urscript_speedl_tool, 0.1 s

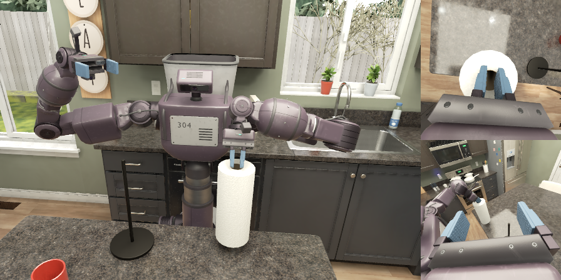R -341 140 891, 80 11 -59, -59 -1 -81, 94. L 88 395 757, -6 85 -52, -99 0 11, 18. Camera 1636, 1 39 92, 100 -2 0

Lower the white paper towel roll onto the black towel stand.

speedl(in_tool([0.000, 0.000, 0.000, 0.00, 0.00, 0.00]), a=5) # right
rq_move(0) # right
speedl(in_tool([0.121, 0.090, -0.171, -0.12, 0.00, 0.19]), a=5) # left
rq_move(195) # left
